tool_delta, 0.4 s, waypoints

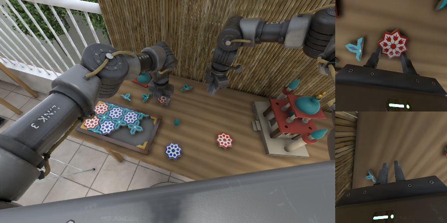R 207 558 474, -1 100 0, 30 0 -95, 18. L -30 623 464, -1 100 0, 91 1 -41, 54. Base. Head -8 57. Camera 644, 0 84 54, 100 0 0

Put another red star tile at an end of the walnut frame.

R480478505500500500506 L486501459500500480491
